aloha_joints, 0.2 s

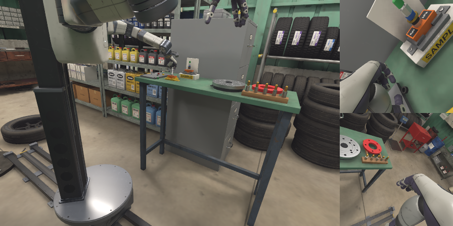R joints 91 56 -56 105 72 -97 42, 556 -286 1208, 0 0 -100, 100 0 0, 96, tips 15 -12 123, 21 106 124, 4 106 125, -13 107 122, -28 104 102. L joints 94 65 -113 100 47 -74 79, 554 461 915, -14 20 -97, -80 -59 -1, 16, tips 17 -26 106, 17 -69 107, 7 -44 74, -10 -41 66, -22 -39 59. Torso joints 710. Base. Camera 228 -903 1129, 23 90 -38, 97 -22 5
[1.638, 1.142, -1.968, 1.745, 0.818, -1.299, 1.382, 0.16, 0.017, -0.026, 0.106, 0.017, -0.069, 0.107, 0.007, -0.044, 0.074, -0.010, -0.041, 0.066, -0.022, -0.039, 0.059, 1.591, 0.981, -0.981, 1.831, 1.260, -1.700, 0.728, 1.00, 0.015, -0.012, 0.123, 0.021, 0.106, 0.124, 0.004, 0.106, 0.125, -0.013, 0.107, 0.122, -0.028, 0.104, 0.102, 0.710, 0.000, 0.000, 0.000]

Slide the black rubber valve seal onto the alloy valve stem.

[1.616, 1.097, -1.957, 1.686, 0.846, -1.379, 1.462, 0.17, 0.018, -0.025, 0.106, 0.018, -0.069, 0.108, 0.007, -0.044, 0.074, -0.010, -0.041, 0.066, -0.021, -0.039, 0.059, 1.591, 0.982, -0.981, 1.831, 1.261, -1.700, 0.729, 1.00, 0.015, -0.012, 0.123, 0.021, 0.106, 0.124, 0.004, 0.106, 0.125, -0.013, 0.107, 0.122, -0.028, 0.104, 0.102, 0.710, 0.000, 0.000, 0.000]
